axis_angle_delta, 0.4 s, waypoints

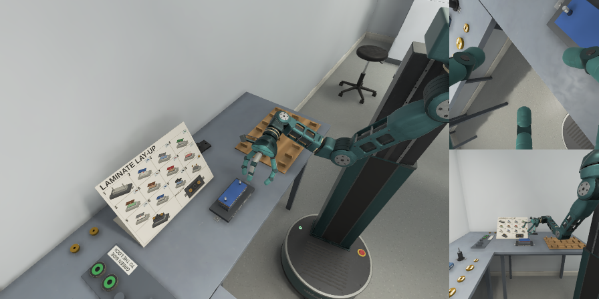R 288 -452 187, 70 -6 -71, -70 6 -71, 90, tips 0 -53 152, 46 26 152, -46 27 153. Base. Camera 854 -290 934, -62 -31 -72, -44 90 -1

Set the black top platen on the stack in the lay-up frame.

position: 0.0 -0.1 -0.1; rotation: -0.02 -0.04 -1.00 0.5; gripper: 9.0; thumb: 0.0 0.1 0.0; index: 0.0 0.0 0.0; middle: -0.1 0.1 0.0
base: 7.9 -0.7 -10.8
